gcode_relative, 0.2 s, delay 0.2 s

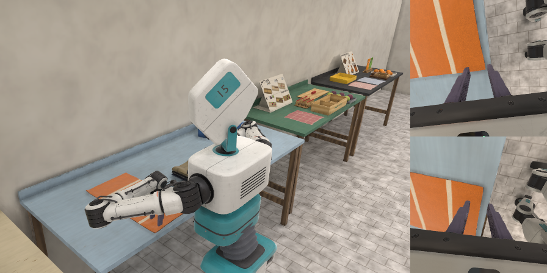R 354 -124 873, 22 21 -95, -98 1 -22, 42. L 358 110 873, 22 -13 -97, -97 2 -23, 42. Base. Camera -632 986 1880, 58 -71 -41, -77 -64 3

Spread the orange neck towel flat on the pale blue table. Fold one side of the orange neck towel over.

T1 G91 G1 X-0.9 Y-1.1 Z0.4 A-2.2 B1.9 C-0.4 S41.9
T2 G91 G1 X-0.9 Y-0.7 Z0.2 A0.6 B1.7 C-0.1 S41.9
